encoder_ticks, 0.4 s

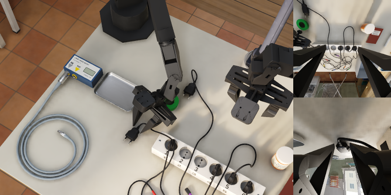R joints 57 21 117 -64 47 118, 395 -198 19, 67 -17 -72, 22 97 -2, 31. L joints 63 25 48 -3 107 64, 281 58 258, 4 3 -100, -3 100 3, 66. Camera 772 89 1128, -38 -26 -89, -56 83 0
2698,2284,3377,1320,2581,3385,31,2766,2335,2592,2013,3268,2776,66

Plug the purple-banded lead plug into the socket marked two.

2687,2254,3395,1300,2549,3334,32,2766,2335,2592,2013,3268,2776,66
